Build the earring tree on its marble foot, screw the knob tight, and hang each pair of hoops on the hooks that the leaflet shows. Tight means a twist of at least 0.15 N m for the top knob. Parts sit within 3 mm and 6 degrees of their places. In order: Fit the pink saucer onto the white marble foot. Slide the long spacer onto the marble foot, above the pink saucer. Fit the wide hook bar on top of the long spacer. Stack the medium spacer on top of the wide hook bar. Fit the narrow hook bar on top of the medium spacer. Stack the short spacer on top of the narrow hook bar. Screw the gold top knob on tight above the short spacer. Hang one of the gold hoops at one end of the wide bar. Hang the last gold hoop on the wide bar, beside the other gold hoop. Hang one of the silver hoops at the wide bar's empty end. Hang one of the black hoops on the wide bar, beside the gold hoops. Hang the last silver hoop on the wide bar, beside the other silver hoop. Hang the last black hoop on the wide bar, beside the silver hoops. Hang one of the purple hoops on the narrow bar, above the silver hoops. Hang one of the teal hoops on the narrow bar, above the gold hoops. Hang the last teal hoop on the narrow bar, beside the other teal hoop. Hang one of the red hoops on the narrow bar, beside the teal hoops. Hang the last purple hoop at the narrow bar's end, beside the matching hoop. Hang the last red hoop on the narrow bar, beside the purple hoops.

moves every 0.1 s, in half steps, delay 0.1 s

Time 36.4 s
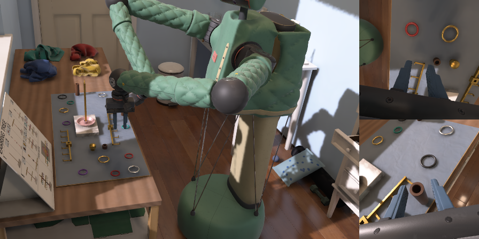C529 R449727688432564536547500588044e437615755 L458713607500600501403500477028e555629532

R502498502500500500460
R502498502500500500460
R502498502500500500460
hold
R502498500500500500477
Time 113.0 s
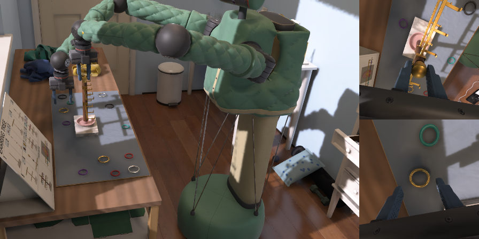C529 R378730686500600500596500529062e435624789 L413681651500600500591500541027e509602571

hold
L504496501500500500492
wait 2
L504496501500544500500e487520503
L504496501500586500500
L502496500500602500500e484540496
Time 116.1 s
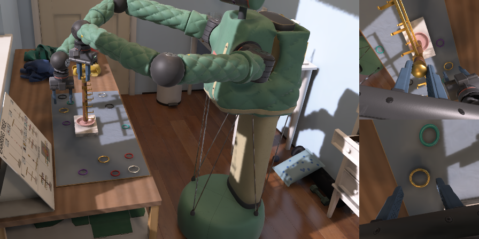C529 R378730686500600500596500529062e435624789 L413681651499600500409500540026e506626565

L504500501500526500500
hold
L502500500
R502500500
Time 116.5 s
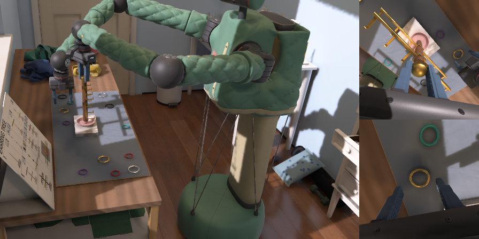C529 R378730686500600500596500529062e435624789 L413681651499600500424500565026e506627565

R502522500 L502500500500502500490
R502546500
R502552500e491544477
R502538500e493534478
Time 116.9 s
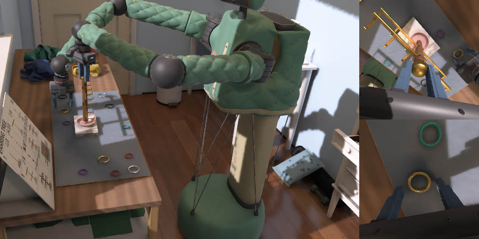C529 R378737686500600500596500529062e434628788 L413681651499600500424500565026e506627565

R504520501
R502504500
hold
R502498500500500500460 L502500500500500500512
R502498500500500500460
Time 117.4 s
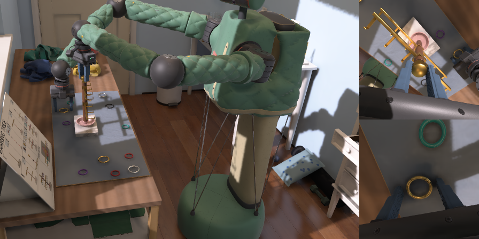C529 R378741686500600500596500529062e433630787 L413681651499600500424500566026e506627565

R502498500500500500460
R502498500500500500490
R502494500500500500490 L502498500500494500500
R503470503500500500490 L504496501500462500500
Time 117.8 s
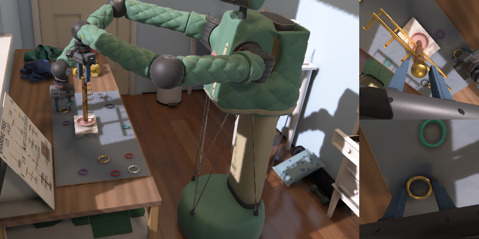C529 R378741686500600500596500529047e433630787 L413682651500600500424500566038e506627565

R507440506500500502500e503482505 L504496501500426500500e494496509
R521420523496500507500e511460531 L504494501502410500500
R540418542494500515500e520448558 L504494501500410500500
R556430552492502525500e525462586 L504498501500406500500
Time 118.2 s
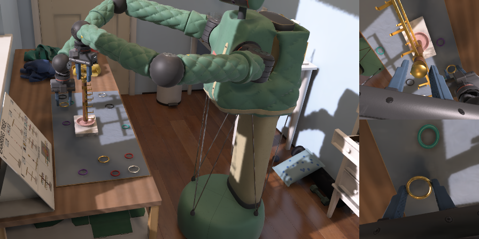C529 R380732688498600499596502529047e435623792 L413681651500600500404499527038e506625565

R569448549492502533500e526486594 L502492502500414500500
R579474539491504537500e522496575 L500472500500448500500
R590492529490504537500e519504562 L501452494500480500524
R599506517489502539500e511514543 L513442468
